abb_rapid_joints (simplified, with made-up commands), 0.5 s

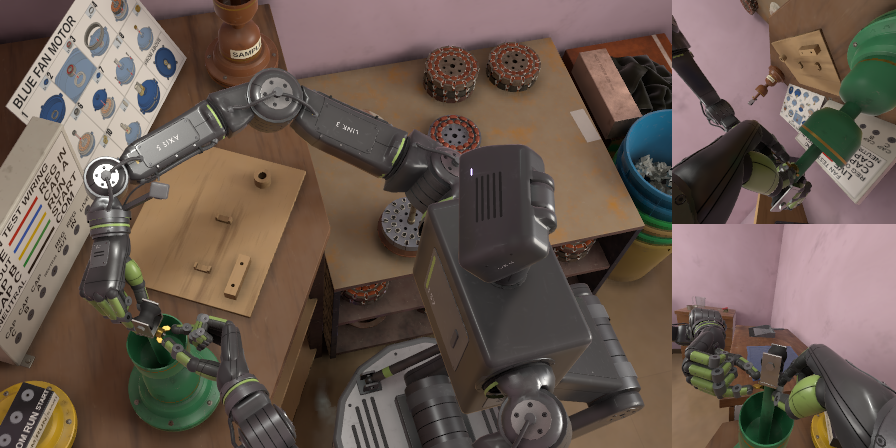R joints 116 31 -120 59 1 63 133, 571 -81 309, -25 57 -79, 52 76 38, 2, tips 17 35 124, 16 59 126, 7 45 62, -11 43 56, -22 42 51. L joints 68 32 -53 108 86 -39 -109, 525 -47 299, 81 -58 -1, 56 78 27, 3, tips 15 -33 124, 16 -60 125, 7 -43 74, -10 -41 66, -22 -40 59. Torso joints 322. Base. Camera 436 454 1433, -15 -48 -86, -97 26 3
T_ROB_R: MoveAbsJ [116.2,31.1,-120.0,59.4,1.2,62.6,133.0], v10, fine, tool0;
T_ROB_R: g_MoveTo 2.1;
T_ROB_R: Set_thumb [16.9,35.0,124.2];
T_ROB_R: Set_index [15.9,59.0,126.0];
T_ROB_R: Set_middle [6.6,45.2,62.4];
T_ROB_R: Set_ring [-10.6,43.1,56.1];
T_ROB_R: Set_little [-22.1,41.8,50.6];
T_ROB_L: MoveAbsJ [68.3,32.4,-53.0,108.4,85.7,-38.6,-108.6], v10, fine, tool0;
T_ROB_L: g_MoveTo 3.3;
T_ROB_L: Set_thumb [14.9,-33.3,124.4];
T_ROB_L: Set_index [15.7,-60.1,125.4];
T_ROB_L: Set_middle [6.7,-43.2,74.2];
T_ROB_L: Set_ring [-10.0,-40.7,65.6];
T_ROB_L: Set_little [-21.5,-39.6,59.3];
Set_torso [321.6];
Set_base [0.0,0.0,0.0];

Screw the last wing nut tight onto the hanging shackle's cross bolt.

T_ROB_R: MoveAbsJ [116.0,31.1,-119.9,59.1,1.2,62.8,132.9], v10, fine, tool0;
T_ROB_R: g_MoveTo 7.5;
T_ROB_R: Set_thumb [17.2,30.8,124.8];
T_ROB_R: Set_index [15.6,63.7,125.9];
T_ROB_R: Set_middle [6.5,45.3,62.4];
T_ROB_R: Set_ring [-10.8,43.4,56.0];
T_ROB_R: Set_little [-21.7,41.8,50.6];
T_ROB_L: MoveAbsJ [68.2,32.7,-53.0,109.0,85.4,-38.7,-108.3], v10, fine, tool0;
T_ROB_L: g_MoveTo 2.7;
T_ROB_L: Set_thumb [15.7,-33.4,123.9];
T_ROB_L: Set_index [15.6,-60.5,125.5];
T_ROB_L: Set_middle [6.7,-43.1,74.2];
T_ROB_L: Set_ring [-10.1,-40.7,65.7];
T_ROB_L: Set_little [-21.4,-39.7,59.0];
